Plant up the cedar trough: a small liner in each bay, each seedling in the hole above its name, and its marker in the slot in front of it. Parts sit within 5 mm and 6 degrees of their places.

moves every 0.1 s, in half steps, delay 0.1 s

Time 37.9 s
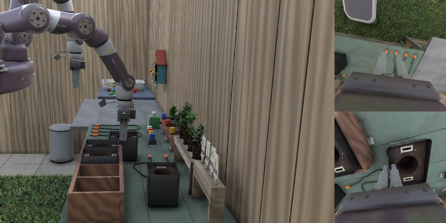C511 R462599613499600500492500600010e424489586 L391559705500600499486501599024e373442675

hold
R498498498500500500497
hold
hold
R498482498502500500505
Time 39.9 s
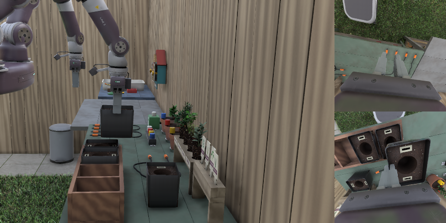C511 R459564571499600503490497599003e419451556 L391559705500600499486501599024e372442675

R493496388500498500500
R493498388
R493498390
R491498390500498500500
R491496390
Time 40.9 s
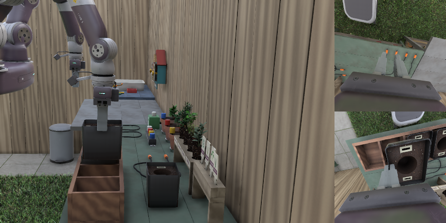C511 R455567515499600503487497599003e419453523 L391559705500600499486501599024e373442675

R500524488
R498510498
R498502500
hold
hold
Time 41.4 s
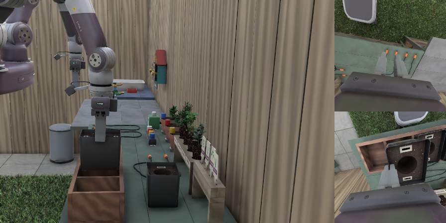C511 R455572512499600502487498599003e420456522 L392559705500600500486500599024e373442675

hold
R498496500502500500500
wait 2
L498498500
R498494502
R497494504
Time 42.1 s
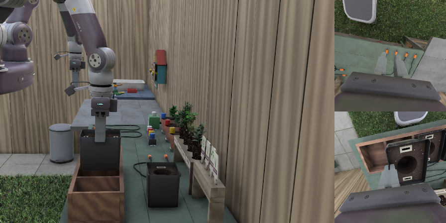C511 R455572512499600503487497599003e420456522 L391559705500600500486500599024e373442675

hold
hold
hold
R492508501504500501500
R488520500
R490532501504500499500
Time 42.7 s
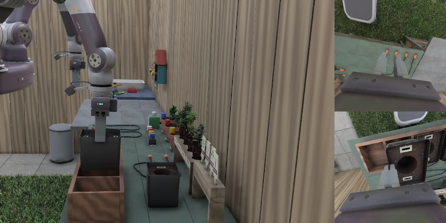C511 R455573512499600503487496599003e421456522 L392559705500600500486500599024e373442675

R494542501
R498554500
R498564500
R498558500
R496542501
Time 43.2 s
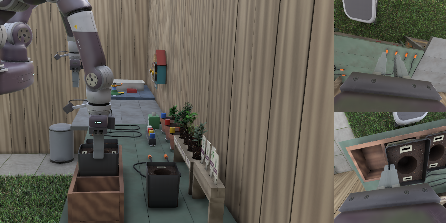C511 R453589512499600505487495599003e426469519 L392559705500600500486500599024e373442675

R498522502
R498508500
R498500500
R498498500
hold
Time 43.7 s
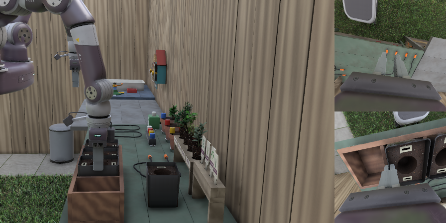C511 R453594512499600505487495599003e428473519 L391559705500600500486500599024e373442675

hold
hold
R498500500500500500500
R496506499
R496506499
R498502500
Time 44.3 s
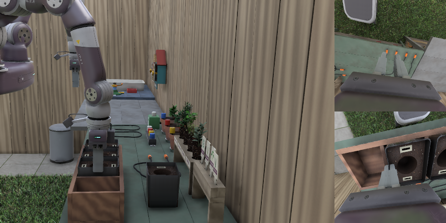C511 R453596512499600504487496599003e428474519 L392559705500600500486500599024e373442675

hold
R498500500498500500521
hold
hold
R498500500502500500500
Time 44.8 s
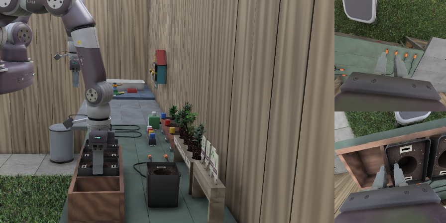C511 R453596512499600503487497599024e428474519 L391559705500600499486500599024e373442675

hold
hold
hold
hold
R498482500
R498464500
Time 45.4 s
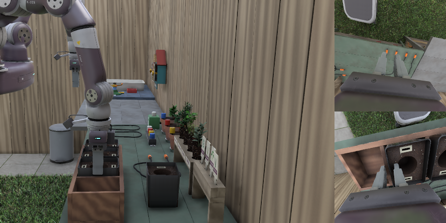C511 R453595512499600504487496599024e428473519 L392559705500600500486500599024e373442675

R502454500500504500500
R504456503500508500500
R512470504500516500500
R518488504500522502500
R523500507500530502500
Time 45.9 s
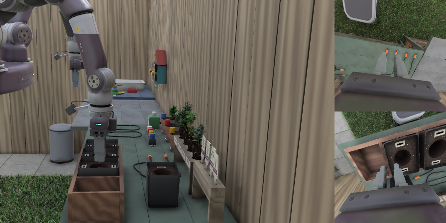C511 R455586513500600504496496600024e426466520 L391559705500600500486500599024e373442675

R527502508498536500500
R529502508498536500500
R527502510500536500500
R527502510500538500500
R527502508498538500500
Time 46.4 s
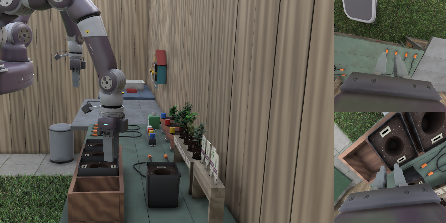C511 R464587516500600503532497595024e429470523 L391559705500600500486500599024e373442675

R529502508498536500500
R529502510500536500500
R527502510500536500500
R527500508498536500500
R527500508498538500500
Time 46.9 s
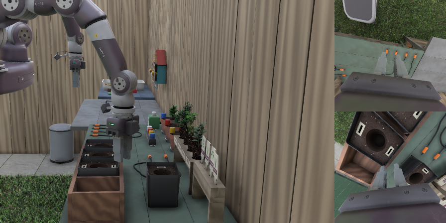C511 R472588518500600502563499578024e432474526 L392559705500600500486500599024e373442675

R527502508500538500500
R527502510500536500500
R529502510498536500500
R529502508498536500500
R527502508500536500500
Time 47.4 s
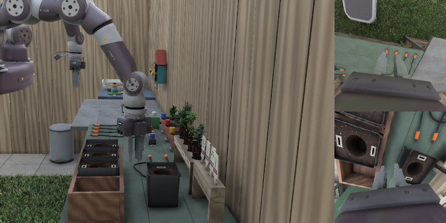C511 R480589521500600501584500554024e435478528 L391559705500600500486500599024e373442675

R527502510500538500500
R529502508498538500500
R525502508498534500500
R523500507498532500500
R517500506500526500500
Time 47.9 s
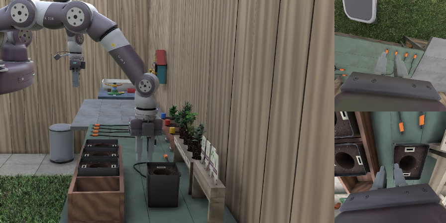C511 R487590523499600500597501523024e437485530 L392559705500600500486500599024e373442675

R514500504500518498500
R506500501500510498500
R502498500
R500498500500502500500
hold
